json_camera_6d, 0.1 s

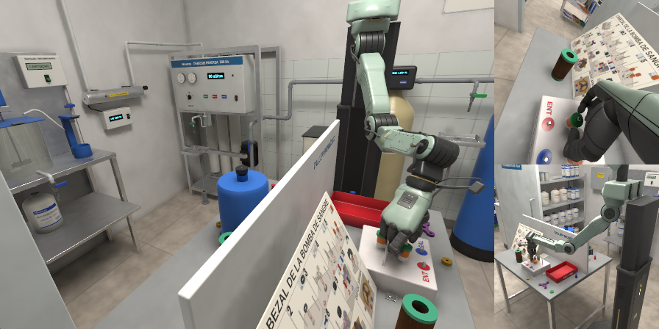R 419 221 649, 18 87 46, -84 38 -39, 22, tips 22 27 129, 23 85 130, 8 51 88, -13 48 79. Base. Camera 576, -5 -92 -38
{"arm": {"position": [0.419, 0.221, 0.649], "rotation": [0.519, 0.318, -0.793, -0.836, 0.384, -0.393], "gripper": 0.022, "thumb": [0.022, 0.027, 0.129], "index": [0.023, 0.085, 0.130], "middle": [0.008, 0.051, 0.088], "ring": [-0.013, 0.048, 0.079]}, "base": [0.000, 0.000, 0.000]}

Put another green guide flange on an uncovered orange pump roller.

{"arm": {"position": [0.417, 0.221, 0.648], "rotation": [0.519, 0.314, -0.795, -0.834, 0.390, -0.390], "gripper": 0.022, "thumb": [0.022, 0.027, 0.129], "index": [0.023, 0.084, 0.130], "middle": [0.007, 0.053, 0.093], "ring": [-0.013, 0.049, 0.079]}, "base": [0.000, 0.000, 0.000]}
